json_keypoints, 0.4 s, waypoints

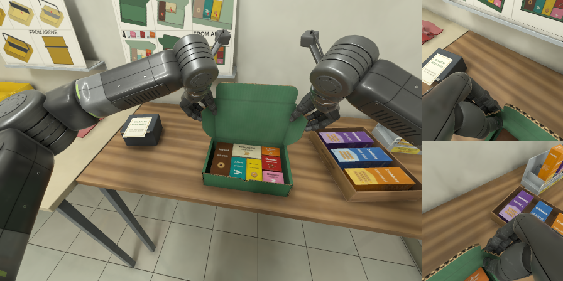R 609 -135 177, 30 40 -87, 53 -82 -20, 3, tips 14 36 124, 21 53 125, 4 56 126, -13 58 122, -28 51 109. L 611 110 178, 30 -40 -86, -54 -82 19, 3, tips 14 -36 126, 21 -52 126, 4 -56 125, -13 -58 122, -28 -52 109. Base. Head 11 34. Camera 161 16 475, 72 16 -68, 18 -98 -3
{"right": {"points": [573.7, -182.8, 281.3, 603.0, -125.1, 179.6, 615.3, -144.2, 175.0], "thumb": [14.0, 36.2, 124.1], "index": [20.8, 52.9, 125.3], "middle": [3.5, 55.9, 125.7], "ring": [-13.1, 57.9, 121.7], "little": [-27.7, 50.8, 109.4]}, "left": {"points": [574.9, 158.4, 281.6, 604.9, 100.8, 180.1, 617.4, 119.8, 175.6], "thumb": [13.8, -35.7, 125.6], "index": [21.3, -52.0, 126.2], "middle": [3.7, -55.7, 124.7], "ring": [-12.6, -58.3, 121.8], "little": [-27.9, -51.8, 109.2]}, "base": [0.0, 0.0, 0.000], "head": [0.187, 0.586]}

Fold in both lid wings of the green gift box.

{"right": {"points": [557.2, -207.2, 281.8, 585.6, -141.2, 183.0, 606.8, -180.6, 173.4], "thumb": [15.1, 24.9, 123.5], "index": [20.9, 63.6, 125.4], "middle": [3.6, 64.5, 124.6], "ring": [-11.9, 68.6, 121.3], "little": [-27.6, 64.8, 108.9]}, "left": {"points": [558.8, 181.9, 282.2, 587.6, 116.8, 183.2, 608.2, 154.4, 174.1], "thumb": [15.2, -27.1, 123.7], "index": [21.2, -65.2, 125.6], "middle": [3.7, -64.9, 124.7], "ring": [-11.6, -70.4, 121.2], "little": [-26.9, -66.7, 109.4]}, "base": [0.0, 0.1, 0.000]}
